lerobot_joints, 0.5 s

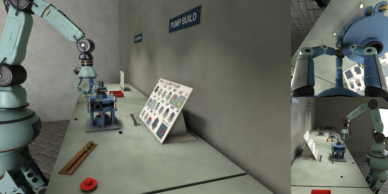R joints 15 9 119 2 47 -32, 384 -100 1059, 1 1 -100, 96 27 1, 19, tips 0 -19 131, 15 7 132, -15 7 132. Torso joints 312. Base. Camera 412 -1109 1258, 27 94 -22, 96 -27 1
{"j1.pos": 15.0, "j2.pos": 8.9, "j3.pos": 118.7, "j4.pos": 2.3, "j5.pos": 47.3, "j6.pos": -31.9, "grip.pos": 14, "thumb_x.pos": 0.0, "thumb_y.pos": -19.3, "thumb_z.pos": 131.4, "index_x.pos": 15.1, "index_y.pos": 7.1, "index_z.pos": 132.2, "middle_x.pos": -15.1, "middle_y.pos": 7.4, "middle_z.pos": 132.1, "t1.pos": 312.0, "forward.pos": 0.0, "left.pos": 0.0, "turn_left.pos": 0.0}

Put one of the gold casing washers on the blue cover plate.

{"j1.pos": 14.8, "j2.pos": 10.1, "j3.pos": 119.3, "j4.pos": 2.3, "j5.pos": 45.6, "j6.pos": -31.8, "grip.pos": 3, "thumb_x.pos": 0.0, "thumb_y.pos": -10.3, "thumb_z.pos": 127.4, "index_x.pos": 6.0, "index_y.pos": 1.2, "index_z.pos": 126.1, "middle_x.pos": -6.3, "middle_y.pos": 0.3, "middle_z.pos": 126.1, "t1.pos": 312.0, "forward.pos": 0.0, "left.pos": 0.2, "turn_left.pos": 0.0}
